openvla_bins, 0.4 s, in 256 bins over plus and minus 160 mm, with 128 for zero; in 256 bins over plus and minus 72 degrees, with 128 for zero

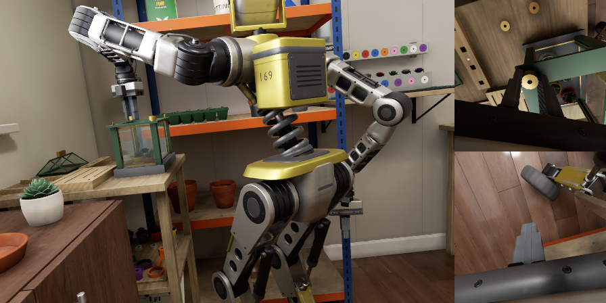R 414 290 1072, 6 100 3, -100 6 7, 0. L -352 -128 1126, 10 98 17, 89 -2 -45, 23. Base. Camera 1033, -10 -98 -17

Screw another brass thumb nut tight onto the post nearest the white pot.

128 128 128 128 128 128 1 128 128 128 137 209 142 37 128 128 128
